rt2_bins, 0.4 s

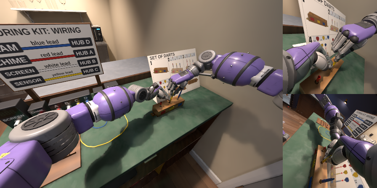R 471 -360 110, 7 17 -98, 23 96 18, 0, tips 12 38 124, 17 54 125, 7 44 72, -10 41 63. L 482 -348 76, -41 -70 -59, -86 50 0, 0, tips 13 -42 123, 17 -49 125, 6 -44 68, -10 -41 60. Base. Head -24 38. Camera 171 -34 430, 72 -32 -62, -41 -91 0

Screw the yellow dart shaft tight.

0 128 128 128 128 128 128 247 123 117 130 129 139 131 128 128 128 128 128 128 128 128 128 128 128 128 255 128 128 128 128 128 128 128 128 128 128 128 128 128 128 128 128 128
